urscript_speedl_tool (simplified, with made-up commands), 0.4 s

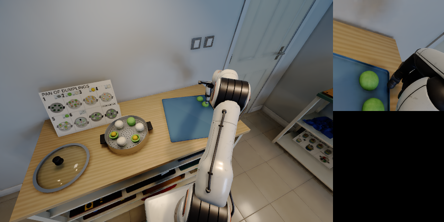R 324 670 836, -1 100 -1, 19 1 98, 48, tips 21 19 176, 21 114 178, 9 62 105, -14 57 93, -30 55 84. Base. Camera 749, 0 70 72, 100 0 0

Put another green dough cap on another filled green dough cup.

speedl(in_tool([-0.005, 0.004, 0.025, 0.00, 0.01, 0.09]), a=5)
rq_move(166)
set_thumb([0.000, 0.000, 0.000])
set_index([0.000, 0.000, 0.000])
set_middle([0.000, 0.000, 0.000])
set_ring([0.000, 0.000, 0.000])
set_little([0.000, 0.000, 0.000])
set_base([0.000, 0.000, 0.000])
